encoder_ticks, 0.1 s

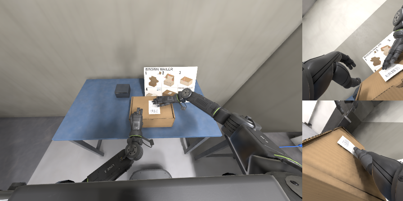R joints 47 33 -64 66 109 -49 -75, 552 -111 102, 6 24 -97, 20 95 25, 24, tips 46 87 62, 23 119 83, 7 129 85, -14 122 82, -34 104 70. L joints -5 23 -52 120 -78 -54 82, 429 46 213, 83 -3 -56, -56 2 -83, 33, tips 13 -17 104, 19 -62 105, 5 -62 105, -8 -34 55, -18 -33 50. Torso joints 849. Base. Head -2 51. Camera 125 -4 714, 63 -2 -78, -4 -100 0
2588,2429,1315,2799,3287,1487,1198,24,46,87,62,23,119,83,7,129,85,-14,122,82,-34,104,70,1994,2304,1456,3408,1166,1430,2979,33,13,-17,104,19,-62,105,5,-62,105,-8,-34,55,-18,-33,50,849,0,0,2048,2024,2631

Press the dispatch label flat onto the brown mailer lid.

2604,2417,1299,2785,3266,1487,1229,9,47,87,63,22,117,85,3,122,92,-15,121,83,-34,104,71,1965,2474,1549,3487,1289,1493,3024,62,13,0,104,19,-79,105,5,-79,105,-8,-34,55,-18,-33,49,849,0,0,2048,2026,2631
